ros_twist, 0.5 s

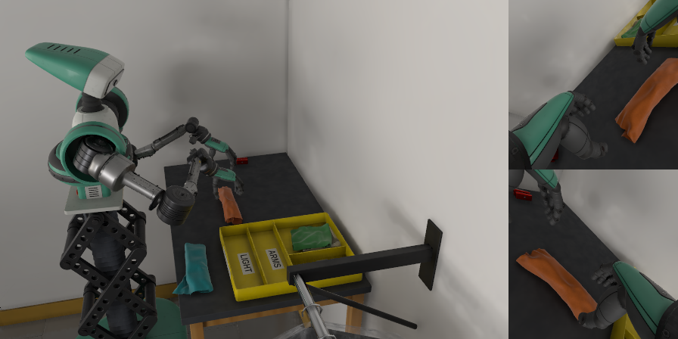R 454 10 103, 4 2 -100, 96 26 5, 68, tips 15 5 124, 21 88 125, 4 88 125, -13 89 122, -28 91 109. L 466 213 115, 7 -3 -100, -96 27 -8, 66, tips 15 -6 124, 21 -88 125, 4 -88 125, -12 -88 122, -27 -90 109. Base. Camera 246 -1619 1069, 17 87 -47, 98 -20 -3

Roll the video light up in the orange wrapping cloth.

right_twist: {linear: {x: 0.006, y: 0.041, z: -0.009}, angular: {x: 0.00, y: 0.00, z: -0.12}}
right_gripper: {position: 0.068}
right_thumb: {thumb_x: 0.000, thumb_y: 0.000, thumb_z: 0.000}
right_index: {index_x: 0.000, index_y: 0.000, index_z: 0.000}
right_middle: {middle_x: 0.000, middle_y: 0.000, middle_z: 0.000}
right_ring: {ring_x: 0.000, ring_y: 0.000, ring_z: 0.000}
right_little: {little_x: 0.000, little_y: 0.000, little_z: 0.000}
left_twist: {linear: {x: 0.001, y: 0.014, z: 0.002}, angular: {x: -0.01, y: -0.03, z: -0.04}}
left_gripper: {position: 0.067}
left_thumb: {thumb_x: 0.000, thumb_y: 0.000, thumb_z: 0.000}
left_index: {index_x: 0.000, index_y: 0.000, index_z: 0.000}
left_middle: {middle_x: 0.000, middle_y: 0.000, middle_z: 0.000}
left_ring: {ring_x: 0.000, ring_y: 0.000, ring_z: 0.000}
left_little: {little_x: 0.000, little_y: 0.000, little_z: 0.000}
cmd_vel: {linear: {x: 0.000, y: 0.000}, angular: {z: 0.000}}
